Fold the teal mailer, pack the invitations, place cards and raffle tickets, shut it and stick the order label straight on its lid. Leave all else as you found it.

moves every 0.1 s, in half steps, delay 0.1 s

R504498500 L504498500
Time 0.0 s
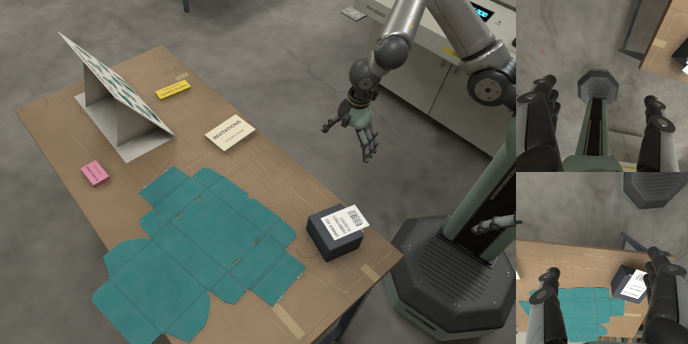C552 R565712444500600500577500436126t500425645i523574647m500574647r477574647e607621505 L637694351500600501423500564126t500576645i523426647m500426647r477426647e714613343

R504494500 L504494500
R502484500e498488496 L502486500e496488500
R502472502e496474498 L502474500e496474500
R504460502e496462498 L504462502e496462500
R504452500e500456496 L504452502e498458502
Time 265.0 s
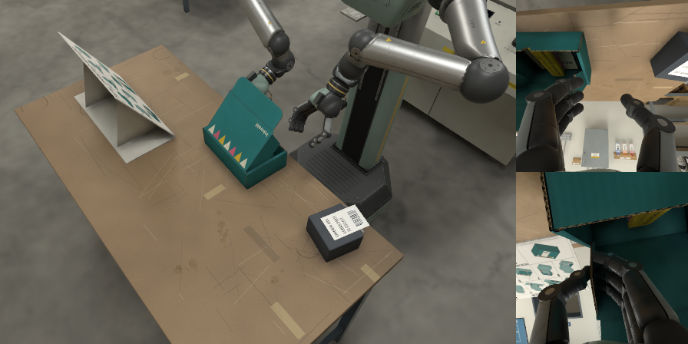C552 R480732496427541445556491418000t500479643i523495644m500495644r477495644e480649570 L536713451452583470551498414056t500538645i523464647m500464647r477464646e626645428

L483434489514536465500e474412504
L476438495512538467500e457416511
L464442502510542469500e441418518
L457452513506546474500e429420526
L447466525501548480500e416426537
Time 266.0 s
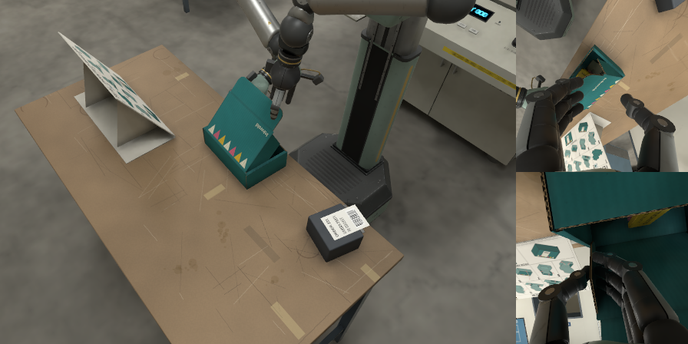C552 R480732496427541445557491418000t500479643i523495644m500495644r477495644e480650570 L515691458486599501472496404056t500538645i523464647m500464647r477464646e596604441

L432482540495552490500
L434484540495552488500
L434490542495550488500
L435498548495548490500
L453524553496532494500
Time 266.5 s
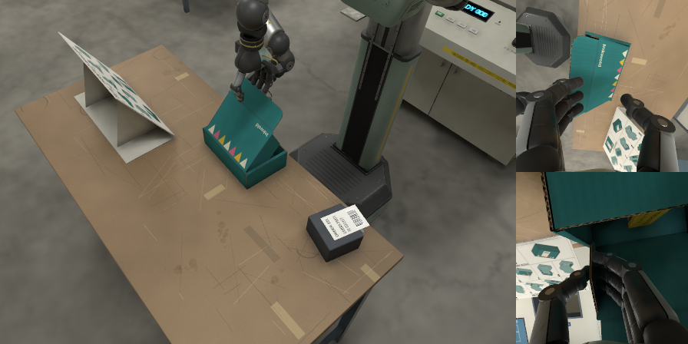C552 R480732496427541445557491418000t500479643i523494644m500495644r477495644e480650570 L495687471498600501427499432056t500538645i523464647m500464647r477464646e572600462

L477546552498514498500
L494538532500506500500
hold
hold
hold
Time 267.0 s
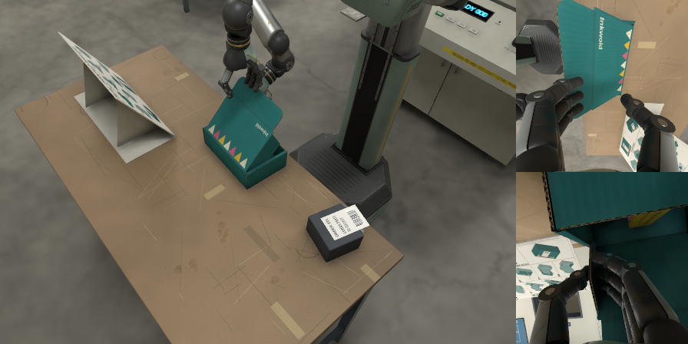C552 R480732496427541445557491418000t500479643i523494644m500495644r477495644e480650570 L489694480500600500419500441056t500538645i523464647m500464647r477464646e563605472

L502500500
hold
Rt500508497i500496497m500497498r500496498 L504504500
Rt500501500i500499500m500499500r500499500 L508512502
Rt500499500i500501500m500501500r500501500 L510522501
L510524501
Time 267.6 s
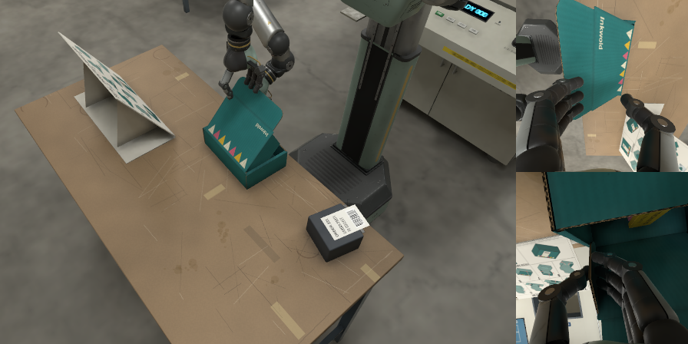C552 R480732496427541445557491418000t500478643i523494644m500495644r477495644e480650570 L490696480500600500420500441056t500538645i523464647m500464647r477464646e563606472

Rt500499500i500501500m500501500r500501500 L508524502
Ri500502500m500502500r500501500 L510522503
Rt500496500i500505500m500505500r500505500 L510518503
Rt500494500i500511501m500511501r500510501e500496504
Rt500493501i500515502m500514502r500514502e497494512
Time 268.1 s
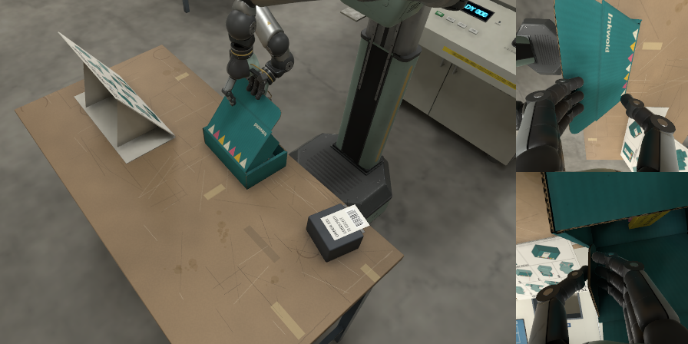C552 R480733496427541445556491418005t500475644i523496644m500497644r477498644e481649570 L491702480500600500420500441056t500538645i523464647m500465647r477464646e563609469

Rt500494501i500516502m500516502r500515502e495492514 Lm500499500
R502498502i500513502m500513501r500512501
Rt500500501m500508501r500508501e496490508
Rt500503500 Lr500499501
R511492509t500504500i500502500e495496514
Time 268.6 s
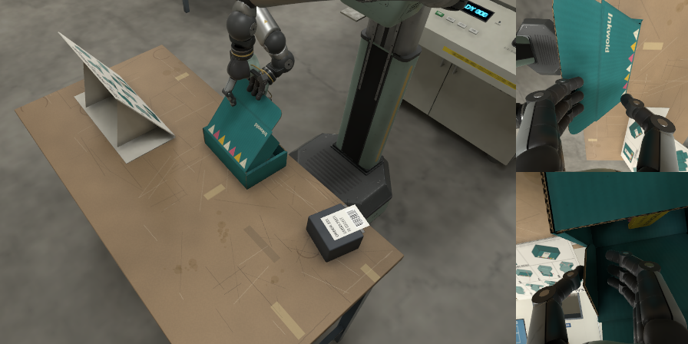C552 R480733496427541445556491418031t500467645i523516646m500516646r477516646e479649574 L492702480500600500420500441056t500538645i523464647m500464647r477464646e563609469

R530482524t500504500m500501500r500501500e492504527
R540476538t500503500i500501500e492512533
R543472539t500503500e492514531
R535474540502500498500t500503500e493518547
R512478539511500489500t500504500e485530589 Lr500498500
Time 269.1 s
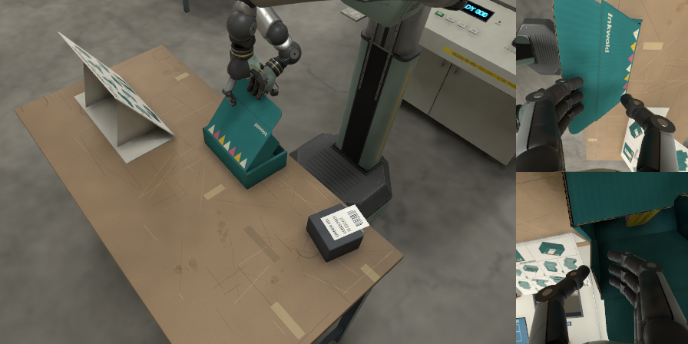C552 R487728503427542445557491418028t500472645i523518646m500518646r477518647e476652582 L492702480500600500420500441056t500538645i523464647m500464647r477465647e563609469

R498480538519498483500e492554633
R494482532517496483500t500503500e508572634 L502500502
R495486524509496489500t500503500e526572597
R497486514508496494500t500503500e530566572
R502486506508498494500t500503500 Lr500498500
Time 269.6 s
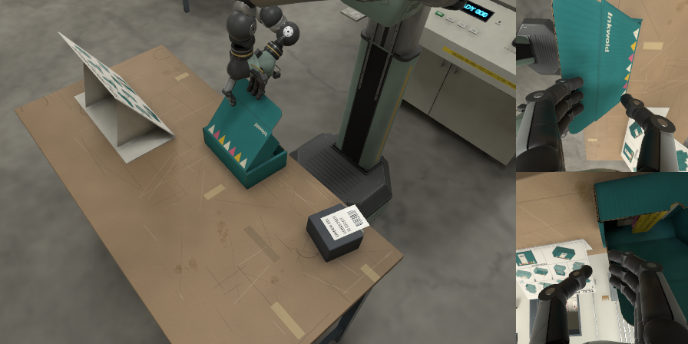C552 R487724512434556450557494418024t500476645i523518646m500518646r477518647e478668611 L491702481500600500420500441056t500538645i523464647m500464647r477464647e563609469

R499488512508498494500t500503500
R499486512506498494500
R497484510506498496500
R495484512508498496500
R489482519510498493500
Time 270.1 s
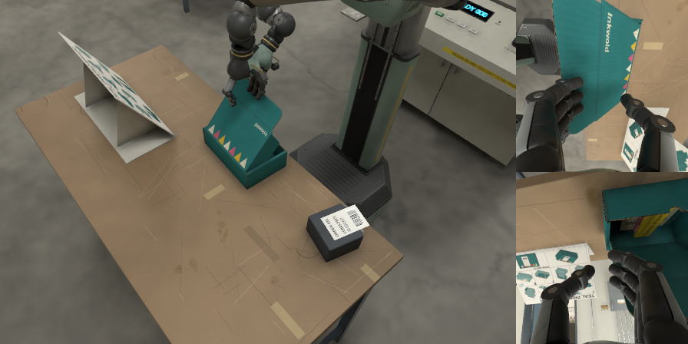C552 R487722516440565454559496419020t500480645i523518646m500518646r477518647e495692627 L492702480500600500420500441056t500538645i523464647m500464647r477464647e563609469

R487484523509500491500e657612482
R488486529511502491500
R490484527511500491500
R485486517513496491500 L506502500r500499499
R476488503515490491500 L510508503
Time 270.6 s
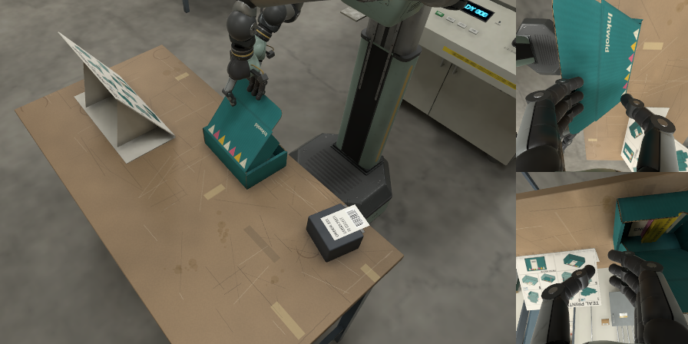C552 R484719523447575460560499420020t500480645i523518646m500518646r477518647e538719621 L492702480500600500420500441056t500538645i523464647m500464647r477464647e563609469

R467490492517482489500 L512514507
R465490486517478487500 L512516507r500499500
R457490479521472485500e486480371 L517520511r500499501
R444490471527464484500e435468388 L521526515
R435494458529456486500e405462414 L521528517
